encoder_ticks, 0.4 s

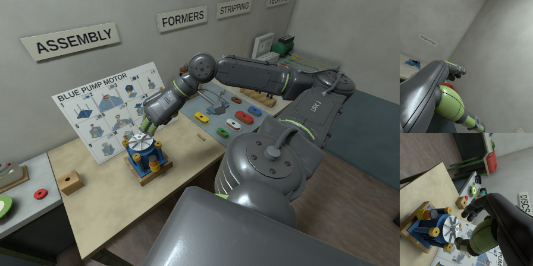R joints 98 112 -89 131 110 -54 -68, 333 -368 1068, 48 -15 -87, 30 95 1, 40, tips 15 19 124, 23 75 125, 7 75 125, -10 40 66, -21 39 60. L joints 14 109 26 137 43 -72 151, 432 335 1412, 95 -26 -16, -30 -91 -29, 96, tips 15 12 123, 21 -106 124, 4 -106 125, -13 -107 122, -28 -104 102. Torso joints 459. Base. Head -65 45. Camera 54 -74 1430, 30 -64 -71, -91 -43 0
3159,3323,1030,3542,3303,1432,1277,40,15,19,124,23,75,125,7,75,125,-10,40,66,-21,39,60,2204,3293,2339,3603,2536,1225,3763,96,15,12,123,21,-106,124,4,-106,125,-13,-107,122,-28,-104,102,459,0,0,2048,1310,2564

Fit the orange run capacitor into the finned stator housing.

done
